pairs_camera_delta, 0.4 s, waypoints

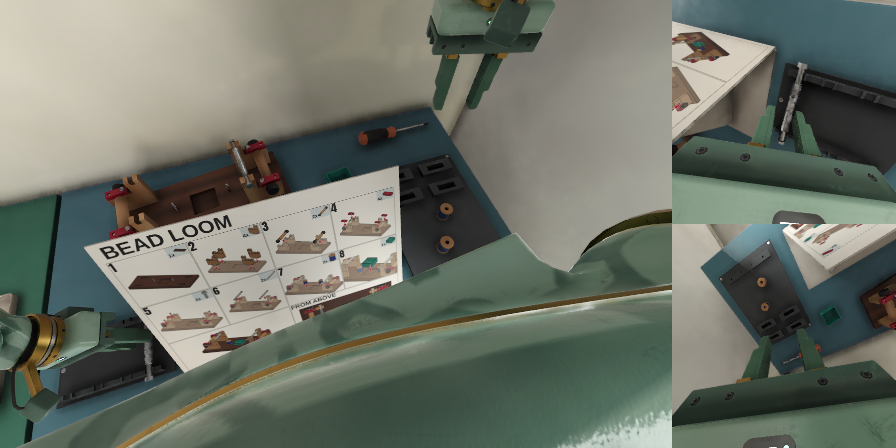R 165 -172 405, 2 51 86, -100 2 1, 36. L -344 198 509, 37 32 87, -88 42 22, 26. Base. Head -23 63. Camera 598, 0 -45 -89

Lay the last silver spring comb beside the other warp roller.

R: position x=+0 y=-1 z=+0 | L: position x=+0 y=+12 z=+23 rotation rx=+0.1 ry=-0.6 rz=-0.2 | base forward=+0 left=+0 turn_left=+0.0
